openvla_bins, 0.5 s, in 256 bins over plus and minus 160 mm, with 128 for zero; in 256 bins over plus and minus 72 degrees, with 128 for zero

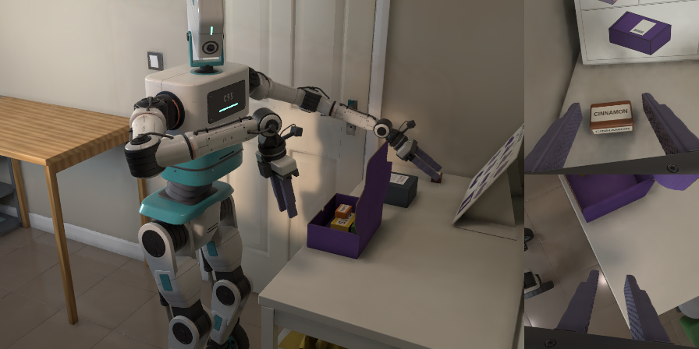R 68 92 1512, 22 85 48, 49 32 -81, 35. L 653 -9 2131, 77 64 -2, -33 37 -87, 81. Base. Camera 1694, 0 -92 -39

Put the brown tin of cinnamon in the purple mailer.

128 128 128 128 128 128 70 133 139 130 128 128 128 150 128 128 128
